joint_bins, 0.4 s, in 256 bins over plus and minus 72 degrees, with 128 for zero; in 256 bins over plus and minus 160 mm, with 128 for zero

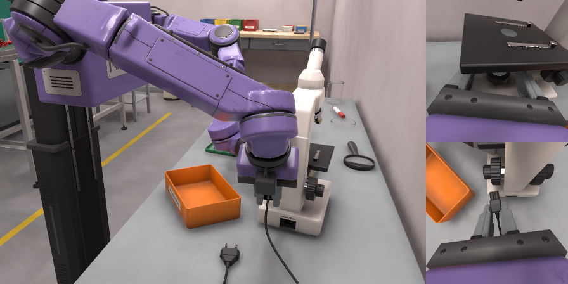R joints 113 44 36 71 -5 -74 101, 581 -303 894, -2 49 -87, 100 8 2, 19. L joints 85 -5 55 75 -18 65 105, 621 -141 866, 90 -35 -26, -36 -93 0, 75. Torso joints 734. Base. Camera 658 -884 1226, -28 89 -36, 95 30 0

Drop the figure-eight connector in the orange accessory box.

140 130 127 161 107 130 122 1 142 138 126 163 126 150 122 203 128 128 128 128
